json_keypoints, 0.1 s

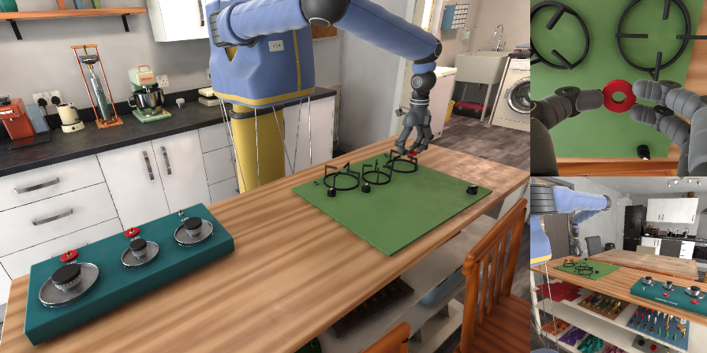R 714 158 110, 1 -1 -100, 9 100 -1, 30, tips 0 -28 159, 15 24 160, -15 24 160. Base. Camera 1282 -838 584, -76 46 -47, 55 83 -7
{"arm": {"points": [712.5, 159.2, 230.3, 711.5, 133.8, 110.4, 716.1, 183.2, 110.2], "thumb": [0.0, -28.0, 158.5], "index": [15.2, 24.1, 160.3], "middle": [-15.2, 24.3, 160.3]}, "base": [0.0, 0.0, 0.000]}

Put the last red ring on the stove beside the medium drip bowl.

{"arm": {"points": [698.0, 105.2, 230.1, 696.4, 86.6, 110.3, 699.7, 121.5, 109.9], "thumb": [0.0, -22.1, 156.1], "index": [15.2, 18.3, 157.9], "middle": [-15.2, 18.6, 157.8]}}
